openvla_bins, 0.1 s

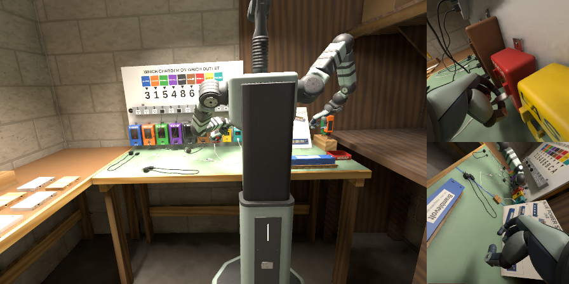R 601 -71 1238, 5 97 25, -89 -7 45, 14, tips 14 21 90, 14 58 91, 5 37 62, -9 33 55. L 14 -7 1554, 0 72 70, 100 3 -4, 5, tips 12 -26 91, 15 -49 92, 5 -38 53, -8 -37 47. Base. Camera 447, -5 -97 -25

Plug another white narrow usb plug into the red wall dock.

128 128 128 128 128 128 45 128 128 128 128 128 128 128 128 128 128 128 128 128 129 126 128 128 126 24 128 130 128 128 126 128 128 128 128 128 128 128 128 128 128
